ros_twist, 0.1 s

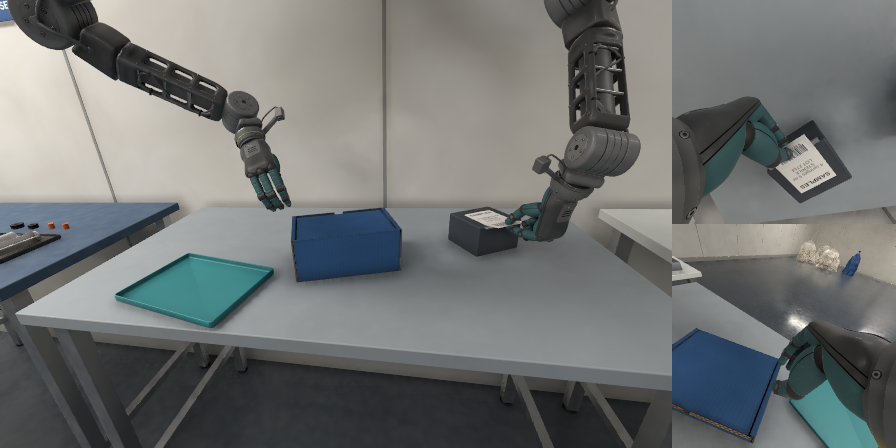R 12 -114 171, 4 34 -94, 99 -12 0, 26, tips 15 26 124, 21 68 125, 4 67 125, -12 68 122. L 137 365 82, -91 -6 -42, -42 -3 91, 0, tips 15 -40 124, 17 -50 125, 7 -43 70, -10 -41 62. Base. Camera 672 -141 366, -91 19 -37, 23 97 -6

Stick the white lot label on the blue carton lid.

right_twist: {linear: {x: 0.000, y: 0.000, z: 0.000}, angular: {x: 0.00, y: 0.00, z: 0.00}}
right_gripper: {position: 0.026}
right_thumb: {thumb_x: 0.000, thumb_y: 0.000, thumb_z: 0.000}
right_index: {index_x: 0.000, index_y: 0.000, index_z: 0.000}
right_middle: {middle_x: 0.000, middle_y: 0.000, middle_z: 0.000}
right_ring: {ring_x: 0.000, ring_y: 0.000, ring_z: 0.000}
left_twist: {linear: {x: 0.055, y: 0.003, z: 0.067}, angular: {x: 0.00, y: 0.00, z: 0.00}}
left_gripper: {position: 0.000}
left_thumb: {thumb_x: 0.000, thumb_y: 0.000, thumb_z: 0.000}
left_index: {index_x: 0.000, index_y: 0.000, index_z: 0.000}
left_middle: {middle_x: 0.000, middle_y: 0.000, middle_z: -0.017}
left_ring: {ring_x: 0.000, ring_y: -0.005, ring_z: -0.017}
cmd_vel: {linear: {x: 0.000, y: 0.000}, angular: {z: 0.00}}
